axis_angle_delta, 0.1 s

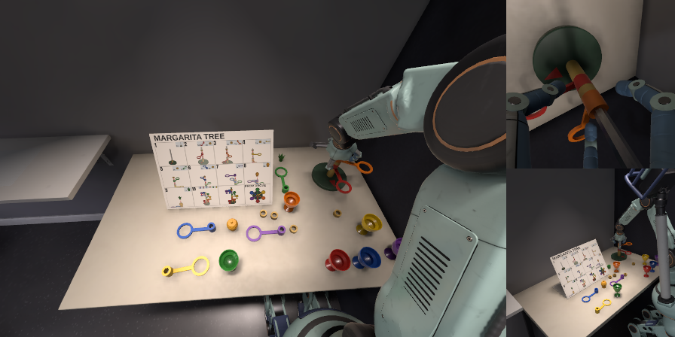R 499 -156 141, 30 -35 -89, 59 -66 46, 72, tips 0 -44 147, 38 22 147, -38 22 147. Base. Camera 56 205 666, 62 -4 -79, -6 -100 0

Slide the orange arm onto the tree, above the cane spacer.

gripper: 7.8; thumb: 0.0 -0.3 0.0; index: 0.3 0.1 0.0; middle: -0.2 0.2 0.0
base: 0.0 0.0 0.0
